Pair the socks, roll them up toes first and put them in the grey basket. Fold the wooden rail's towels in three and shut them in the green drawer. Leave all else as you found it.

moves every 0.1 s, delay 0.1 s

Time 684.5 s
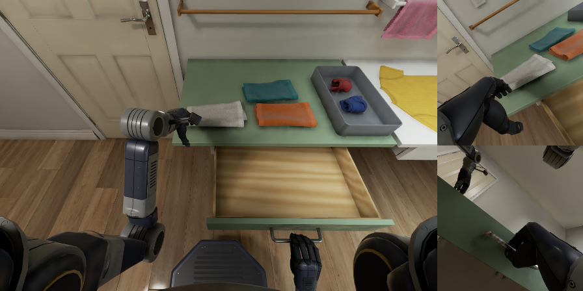C556 R566667267500523597497403523000t515544622i517554625m505551624r487556621l472559609e546614191 L478619340520598508501508400072t515497625i521409626m504409625r487409622l472408608e456629260 E500555

Rt502517492i501489496m500496498r500499500l501498500
Rt500503498i497498499m500499500l500499500
Rt499497499i497503500m500502500r500501500l499501500
Rt499496500i497504500m500503500r500503500l500502500
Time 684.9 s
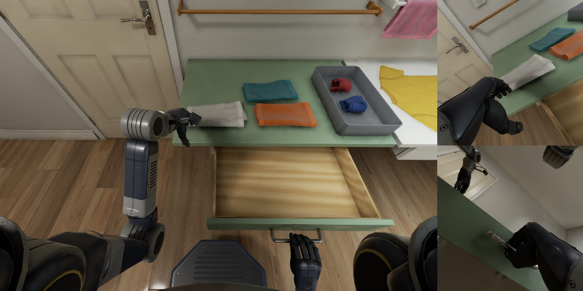C556 R566667267500523597497403523000t515542622i519555625m505551624r487556621l472560610e546614191 L478619340520598508501508400072t515497625i521409626m504409625r487409622l472408608e456629260 E500555

Rt500496500i498504500m500504500r500504500l500504500
Rt500494501i499506501m500507501r500506500l500505500
Rt500485502i500514501m500514501r500513500l500511499
Rt500485502i500513500m500511500r500510500l501508500
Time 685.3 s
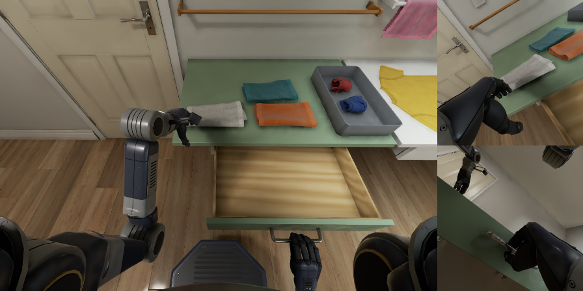C556 R566667267500523597498403523007t515537622i517561626m505557624r487561621l472565610e546614191 L478619340520598508501508400072t515497625i521409626m504409625r487409622l472408608e455629260 E500555

Rt500488501i502509499m500509500r500508500l500507500
Ri502504500m499506501
hold
Ri502500500
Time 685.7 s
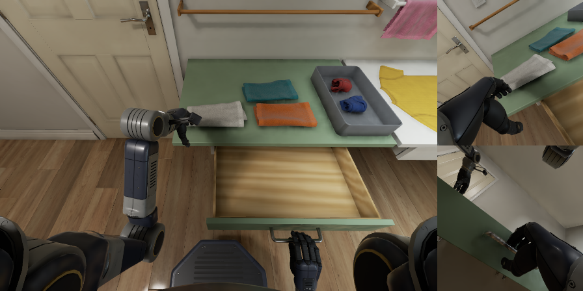C556 R566667267500523597498403523033t515523624i519572626m504570625r487571621l472574610e546614191 L478619340520598508501508400072t515497625i521409626m504409625r487409622l472408608e456629260 E500555

Rm500501500
Rt500500501
hold
Ri500499500
hold
R500498496501500501500t500499500i501500500
R501495485502500503500
R501494474501500503500i500501500m500501500r500501501l500501500
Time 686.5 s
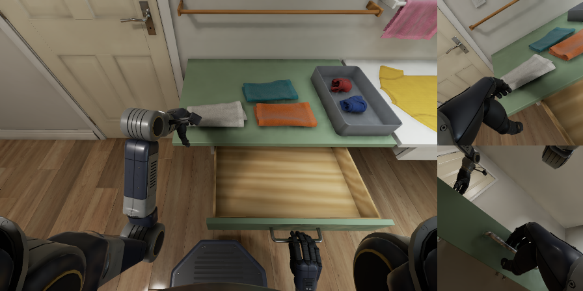C556 R566667266500523597498403523033t515523625i521571625m504571625r487571621l472574610e546614191 L478619340520598508501508400072t515497625i521409626m504409625r487409622l472408608e455629260 E500555

R502494469498501503500
R506491474495501503500t500499500i500501500m500501500r500501500
R511478488495500501500i500501500m500501500
R514468502496500499500t500499500i500501500m500501500r500501500l500501500
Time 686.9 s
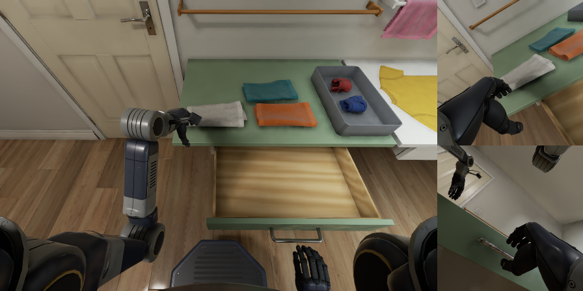C556 R569663254499527596503404527036t515521625i521572625m504572625r487572622l472575610e545606183 L478619340520598508501508400072t515497625i521409626m504409625r487409622l472408608e456629260 E500555

R513464513497500499500
R510464519497499500500t500499500i500501500m500501500r500502500l500502500
R504465522494497501500e495476486
R500466525491496502500t500498500i500502500m500502500e495474486
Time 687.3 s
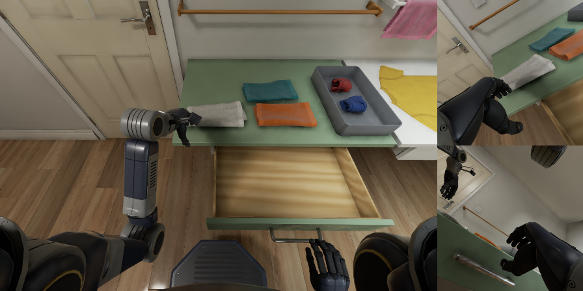C556 R573649259498531595502405531037t515521625i521573625m504573626r487574622l472576610e544597177 L478619340520598508501508400072t515497625i521409626m504409625r487409622l472408608e456629260 E500555

R500467528488497501500e491474488
R503470530486501499500t500498500i500502500m500502500r500502500l500501500e487479493
R512475529489506497500i500501500e490487497
R518479528493509495500t500498500i500501500m500501500l500502500e496496500
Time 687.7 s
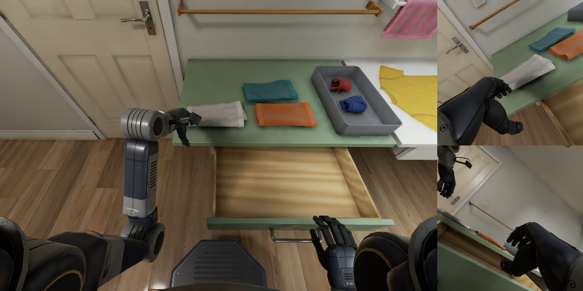C556 R574634273496550587502413550041t515519625i521575625m504575626r487576622l472577610e540585172 L478618340520598508501508400072t515497625i521409626m504409625r487409622l472408608e456629260 E500555

R519480529496511495500i500501500m500501500e498503502
R518480531499513496500t501498500i500502500m500502500r500502500l500502500e501509504
R515480533500513498500e502513505
R512482534499513499500t500497500i500502500m500502500r500503500l500503500e503518508
